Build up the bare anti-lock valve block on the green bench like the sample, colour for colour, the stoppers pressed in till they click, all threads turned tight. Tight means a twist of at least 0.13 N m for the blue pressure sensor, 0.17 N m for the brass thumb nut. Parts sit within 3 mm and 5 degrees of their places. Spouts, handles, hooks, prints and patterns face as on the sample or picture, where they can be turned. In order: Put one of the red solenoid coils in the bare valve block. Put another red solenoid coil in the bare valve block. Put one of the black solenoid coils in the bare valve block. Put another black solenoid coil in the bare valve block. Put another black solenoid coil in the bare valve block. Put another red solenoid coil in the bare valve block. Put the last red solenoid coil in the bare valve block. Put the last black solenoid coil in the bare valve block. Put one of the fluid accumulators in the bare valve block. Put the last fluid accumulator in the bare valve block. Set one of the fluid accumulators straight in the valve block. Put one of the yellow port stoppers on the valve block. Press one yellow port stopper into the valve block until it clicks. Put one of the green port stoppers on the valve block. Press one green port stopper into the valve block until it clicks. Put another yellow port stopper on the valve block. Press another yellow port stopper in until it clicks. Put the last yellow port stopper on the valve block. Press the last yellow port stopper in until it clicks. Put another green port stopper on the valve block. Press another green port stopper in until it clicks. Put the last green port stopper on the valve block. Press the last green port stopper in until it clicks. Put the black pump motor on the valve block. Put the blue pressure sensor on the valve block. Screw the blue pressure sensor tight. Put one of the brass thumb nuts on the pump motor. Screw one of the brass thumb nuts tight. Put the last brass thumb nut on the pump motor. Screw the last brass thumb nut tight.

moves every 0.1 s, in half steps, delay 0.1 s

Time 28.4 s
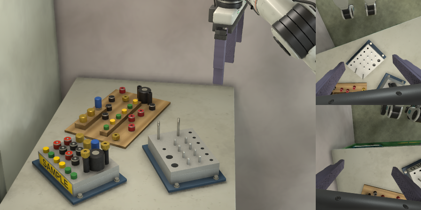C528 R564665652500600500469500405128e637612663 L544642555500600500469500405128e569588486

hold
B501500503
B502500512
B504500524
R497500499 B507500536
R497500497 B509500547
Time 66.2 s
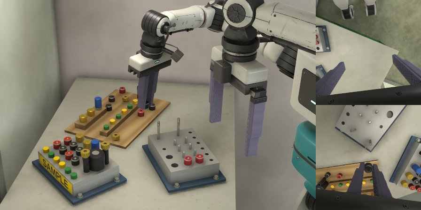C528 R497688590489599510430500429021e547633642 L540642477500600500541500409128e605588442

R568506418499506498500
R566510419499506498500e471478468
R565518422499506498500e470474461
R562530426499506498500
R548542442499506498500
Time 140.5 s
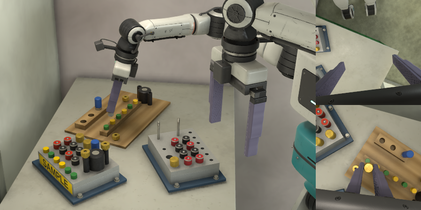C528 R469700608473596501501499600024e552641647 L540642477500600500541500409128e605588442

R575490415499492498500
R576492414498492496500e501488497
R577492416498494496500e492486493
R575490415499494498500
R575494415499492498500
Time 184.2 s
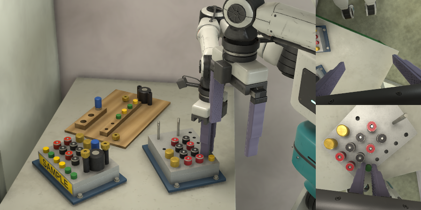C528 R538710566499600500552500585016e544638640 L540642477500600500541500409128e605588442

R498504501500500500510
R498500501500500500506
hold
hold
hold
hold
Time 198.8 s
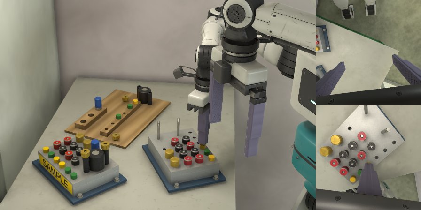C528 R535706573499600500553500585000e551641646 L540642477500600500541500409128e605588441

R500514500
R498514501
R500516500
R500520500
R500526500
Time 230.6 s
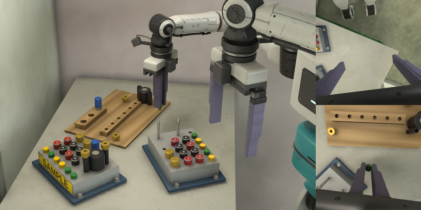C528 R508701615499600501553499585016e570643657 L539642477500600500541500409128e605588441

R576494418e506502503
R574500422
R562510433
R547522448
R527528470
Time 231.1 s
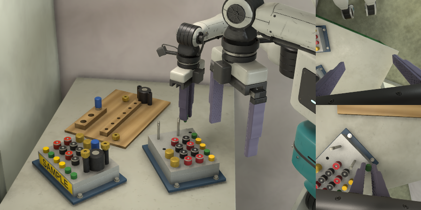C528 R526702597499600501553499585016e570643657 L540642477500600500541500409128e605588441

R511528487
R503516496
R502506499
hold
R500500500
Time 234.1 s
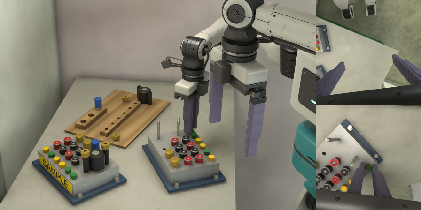C528 R528707595500600501553500585021e570643657 L539642477500600500541500409128e605588441

hold
hold
R500500500500500500479
hold
hold
hold
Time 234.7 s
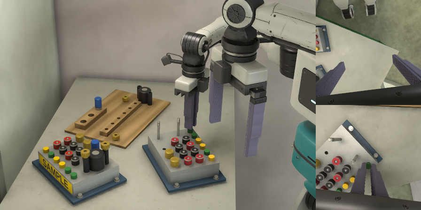C528 R527706595500600500553500585000e570643657 L540642477500600500541500409128e605588441

hold
R501506502
R500512500
R500514500
R500512500
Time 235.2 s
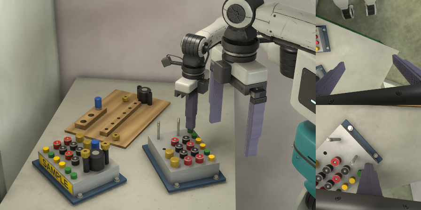C528 R527708595500600500553500585000e570643657 L540642477500600500541500409128e605588441

R500514500
R500520500
R500526500
R500530500
R498534501
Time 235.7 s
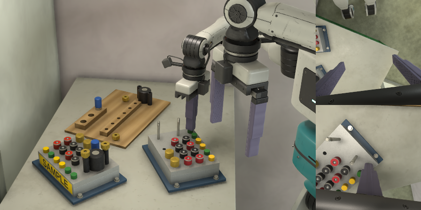C528 R528708595499600501553500585000e570642657 L540642477499600500541500409128e605588441

R498540501
hold
R498538501
R498526501
R498512501
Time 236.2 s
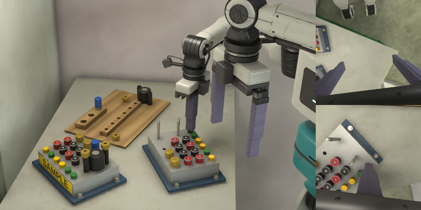C528 R528708595499600501553500585000e570643657 L540642477499600500541500409128e605588441

R498498501
R498486501
R500484500498500501500
hold
hold
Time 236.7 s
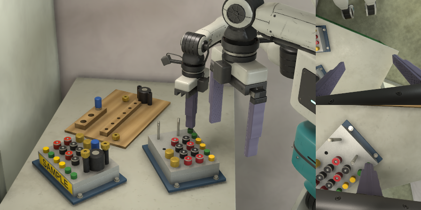C528 R527706595500600500553500585000e571642657 L540642477500600500541500409128e605588441

hold
R499488503
R496474509
R486470528500504500500
R475472547500508500540e517504507
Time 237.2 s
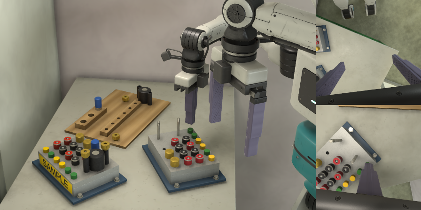C528 R526701598500600500554500584000e572642658 L540642477500600500541500409128e605588441

R466478568500510500540e523504508
R458486582500512500540e524502507
R455496590500512500540e522500507
R454500593502512499540
R453502593503512501525
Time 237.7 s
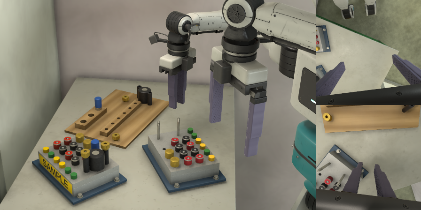C528 R515698620501600499563500578050e578643659 L539642477500600500541500409128e605588441

R452502592503512501500
R452502592501512502500
R453504591501512502500
R454506593503514501500
R452506592503514501500
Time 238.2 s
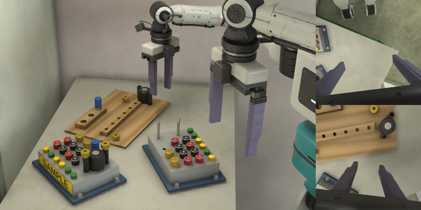C528 R502699645501600499572500570057e575642659 L540642477500600500541500409128e605588441

R452510589501512502500
R455516585501510502500
R462524573504510503500
R468530555504508503500
R480530531503506501500
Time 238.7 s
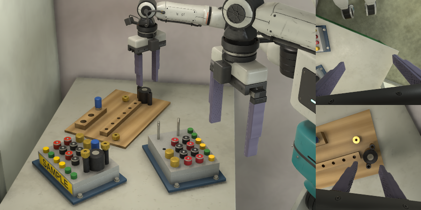C528 R492704666500600499578500562057e566643655 L539642477500600500541500409128e605588441

R490528512
R497518504
R498506501
hold
hold
R499508498
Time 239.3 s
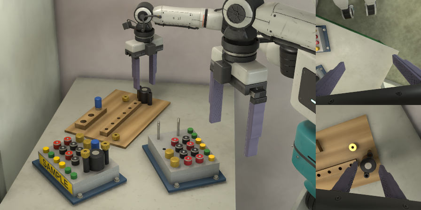C528 R491708668500600500579500561057e564643654 L539642477500600500541500409128e605588441

R499516498500502500500
R500520500
R500520500
R499520498
R500522500
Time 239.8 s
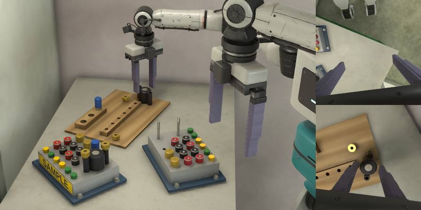C528 R490712668500600500579500561057e564644654 L539642477500600500541500409128e605588441

R500522500
R500520500
R499512498
R500504500
hold
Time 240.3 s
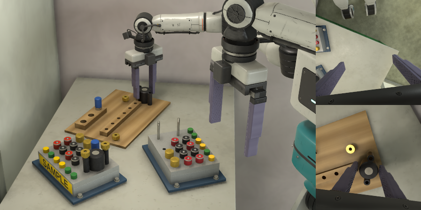C528 R490717668500600500579500561057e564644654 L539642477500600500541500409128e605588441

R501500502500500500479
R500500500
hold
hold
hold
hold
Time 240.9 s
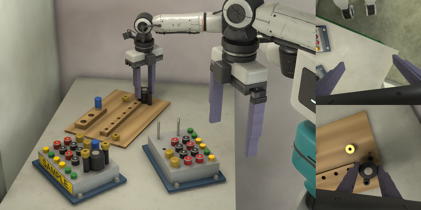C528 R491717668500600500579500561046e564644654 L540642477500600500541500409128e605588441

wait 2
R499482498
R501464493500496500500
R506448474501484502500
R513440452501472502500
R519444433500466500500
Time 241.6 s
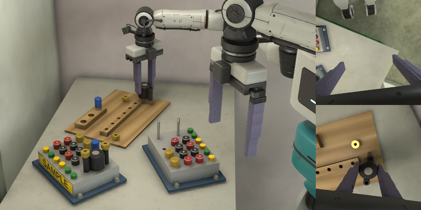C528 R492707662499600501572500570046e567643656 L539642477500600500541500409128e605588441

R521452421497464499500
R520460414497464499500e510502506
R521464412499462498500e504504503
R523466411499462498500e498502501
R523468411499462498500e494500497
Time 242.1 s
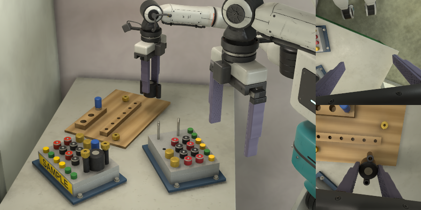C528 R497697639499600501544500590046e570642657 L539642477500600500541500409128e605588441

R523468411497462499500e488500495
R520468410497462499500e482502492
R520468410500464500500
R523468411500464500500
R523468411499462498500
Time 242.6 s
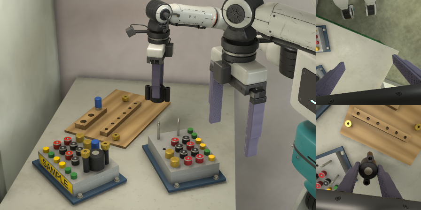C528 R503689615499600501509499600046e564643654 L539642477500600500541500409128e605588441

R523470411499462498500
R522476409500462500500
R521482412498464501500e461494473
R518494427497470499500e467494477
R514506445499476498500e473498480
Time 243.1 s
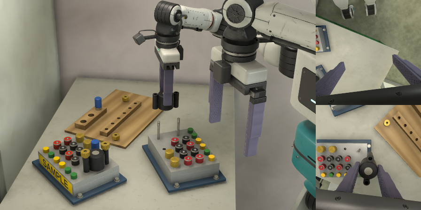C528 R509684592499600500476500597046e553642648 L539642477500600500541500409128e605587441

R508518468500484500500e488502490
R503520485500490500500
R503512496
hold
hold
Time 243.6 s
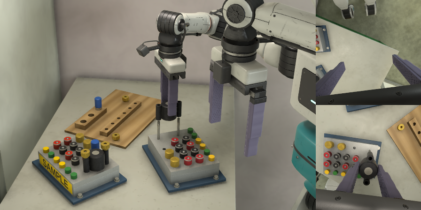C528 R510688588500600500467500594046e551642647 L539642477500600500541500409128e605588441

hold
R500500500
R500504500
R501506502
R501508502
R500508500
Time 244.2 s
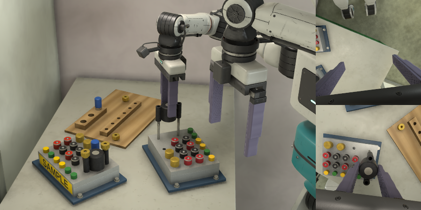C528 R510690588500600500467500595046e552643647 L539642477500600500541500409128e605588441

R500508500
R500508500
R500508500
R500508500
R500508500
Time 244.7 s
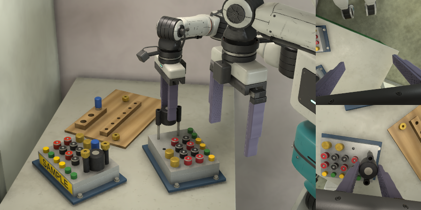C528 R510693588500600500467500595046e552643647 L539642477500600500541500409128e605588441

R500508500
R500508500
R500508500
R500508500
R500508500
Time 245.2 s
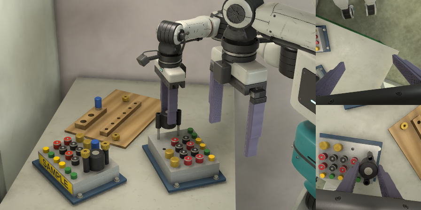C528 R510696588500600500467500595046e553644648 L539642477500600500541500409128e605588441

R500508500
R500508500
R500508500
R500508500
R500508500
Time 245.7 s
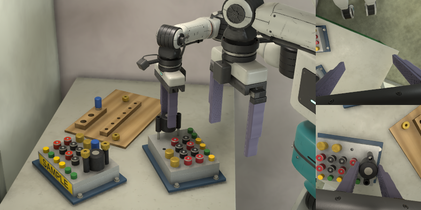C528 R510699588500600500467500595046e553644648 L539642477500600500541500409128e605588441

R500508500
R500508500
R500508500
R500508500
R500508500
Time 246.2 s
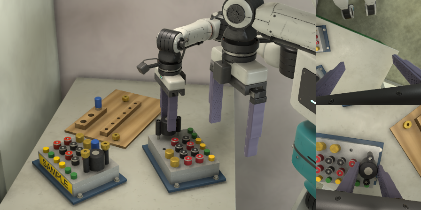C528 R510702588500600500467500595046e554644648 L539642477500600500541500409128e605588441

R500508500
R500508500
R500508500
R500508500
R500508500
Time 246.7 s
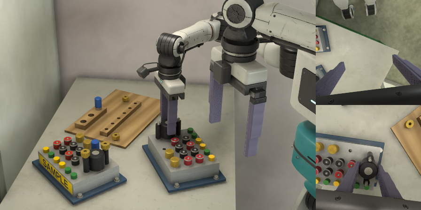C528 R510705588500600500467500595046e554645648 L539642477500600500541500409128e605588441

R500506500
hold
hold
R500502500500500500510
R498500501500500500506
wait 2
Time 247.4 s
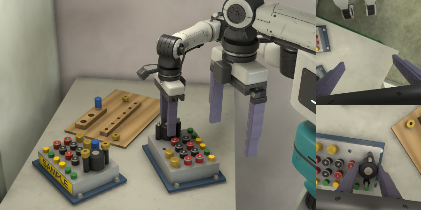C528 R510705588500600500467500595056e554645648 L540642477500600500541500409128e605588441

hold
hold
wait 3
R500482500
R500464500
R500450500
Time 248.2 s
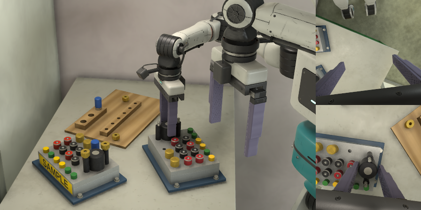C528 R510703588500600500467500595052e554644648 L539642477500600500541500409128e605588441

R496444502
R484452513499502503500
R469466530498502505481
R448480551498500505500
R433490565498500508500
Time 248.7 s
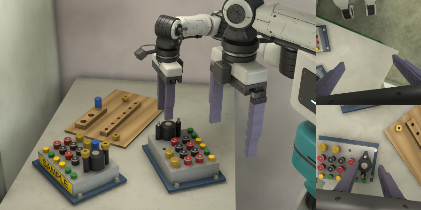C528 R505691593497600499468500595052e554643649 L540642477500600500541500409128e605588441

R426498574498502508500
R424504575498502510500
R423508573498502510500
R423510573497502511500
R423510573498502513500
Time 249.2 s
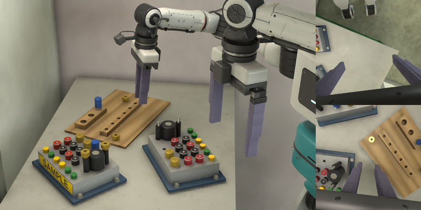C528 R485691612491599496469501595033e555644649 L540642477500600500541500409128e605588441

R424510575499502512500
R425510572498502510500e481498485
R422512571498502510500e473496483
R424518570499502512500e470498478
R428522568499502512500e467502472 Le500502500
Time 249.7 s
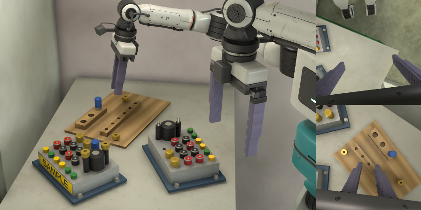C528 R465694632482598493471501596033e549643645 L540642477500600500540500409128e605587441

R438528558500502509500
R451532544500502509500
R469534526
R486530512
R495518503
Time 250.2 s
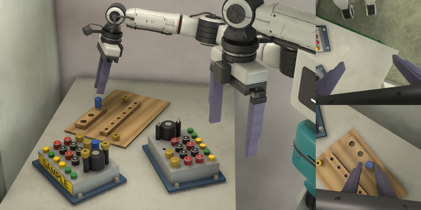C528 R452702644476597492472501596033e542645639 L539642477500600500541500409128e605587441

R498506501
hold
hold
R500508500499502503500
R500516500
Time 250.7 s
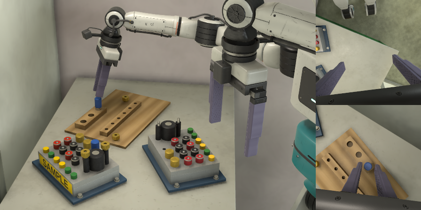C528 R452704644475597493473500596033e543646639 L539642477500600500541500409128e605587441

R499518498
R499518498
R500520500
R501520502
R501518502
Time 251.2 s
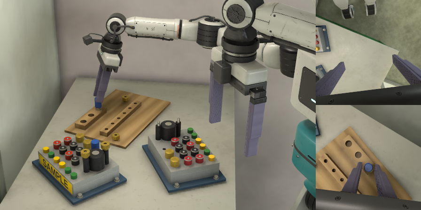C528 R452709644474596493473500596033e544647640 L539642477500600500541500409128e605587441

R500518500
hold
hold
R500500500
R500500500500500500479
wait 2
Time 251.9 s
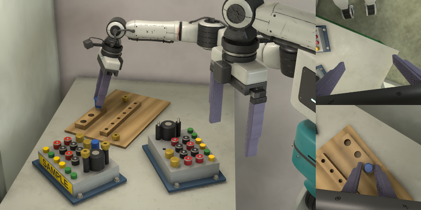C528 R452712644474596493473500596033e544648640 L539642477500600500541500409128e605587441

hold
hold
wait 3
R500482500
R500460500500498500500
R504436495500490500500
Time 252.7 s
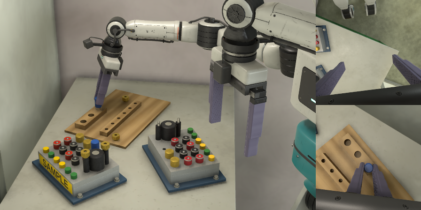C528 R452709644474596493473500596022e544647640 L539642477500600500541500409128e605587441

R510420488500480500500
R520410473500474500500
R530410459502470499500
R545424440502470499500
R555444425499470498500
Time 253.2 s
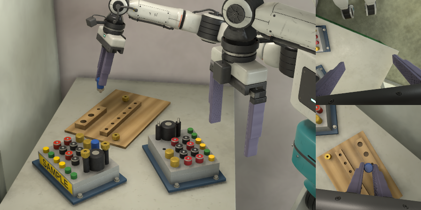C528 R457687637476596488453499588022e547642643 L540642477500600500541500409128e604587441

R564468416499470498500
R568486411497470499500
R569496409497470499500
R568500407498470496500
R568502407498468496500
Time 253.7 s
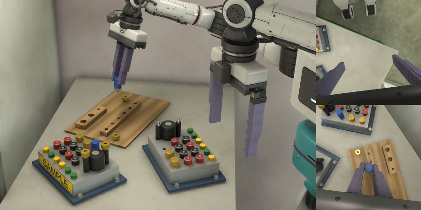C528 R475680614480596483430498572022e555642649 L540642477500600500541500409128e604587441

R568502407499468498500
R570502406497470499500
R571504408497470499500
R569510409498470496500
R567516410498470496500
